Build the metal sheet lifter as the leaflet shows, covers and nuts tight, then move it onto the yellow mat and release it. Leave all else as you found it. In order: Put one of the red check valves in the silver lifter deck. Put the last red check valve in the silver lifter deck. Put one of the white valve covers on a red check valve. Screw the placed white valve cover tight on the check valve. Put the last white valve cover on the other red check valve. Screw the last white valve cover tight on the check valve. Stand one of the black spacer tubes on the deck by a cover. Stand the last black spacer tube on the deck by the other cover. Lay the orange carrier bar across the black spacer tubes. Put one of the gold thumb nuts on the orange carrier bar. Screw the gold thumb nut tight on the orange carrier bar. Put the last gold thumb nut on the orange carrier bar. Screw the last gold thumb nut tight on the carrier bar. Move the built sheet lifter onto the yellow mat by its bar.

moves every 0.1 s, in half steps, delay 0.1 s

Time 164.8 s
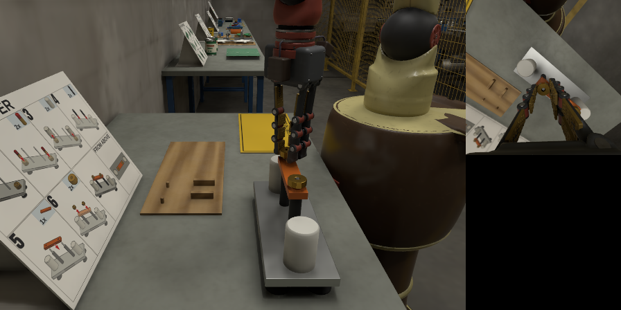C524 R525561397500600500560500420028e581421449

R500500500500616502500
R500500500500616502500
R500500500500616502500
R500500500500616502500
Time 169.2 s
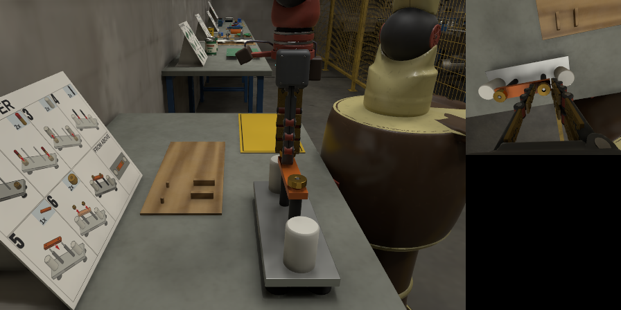C524 R524562396501600500511500599037e580421448

R500496502500500500500
hold
hold
hold
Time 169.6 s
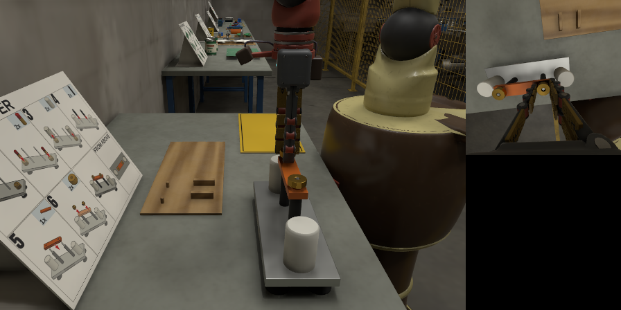C524 R525561397501600500509499600028e580421448

hold
R500498502500500500490
hold
hold
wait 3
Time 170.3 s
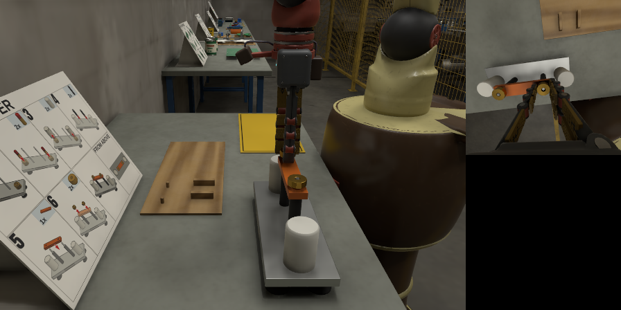C524 R525561397501600500509499600028e580421448

hold
R500498502500548500500
R500498500500598500500
R500498500500620502500
R500498502500620502500
